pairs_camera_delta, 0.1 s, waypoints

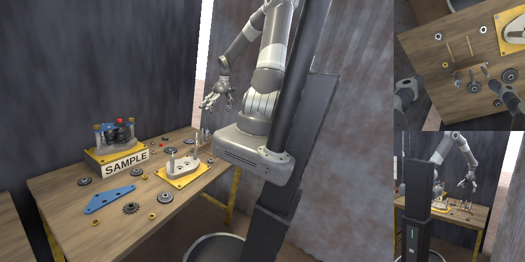R 145 -141 1127, -8 92 37, -86 12 -49, 109, tips 0 -71 176, 30 124 157, 0 61 178, -30 125 156. Base. Camera 589, 9 -92 -37

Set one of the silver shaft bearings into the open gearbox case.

position x=-77 y=+37 z=-2 rotation rx=-1.0 ry=+11.1 rz=+5.0 grip=-29 thumb thumb_x=+0 thumb_y=+13 thumb_z=+0 index index_x=+0 index_y=+0 index_z=+1 middle middle_x=+0 middle_y=-19 middle_z=-6 ring ring_x=+0 ring_y=+0 ring_z=+1 | base forward=+0 left=+0 turn_left=+0.0
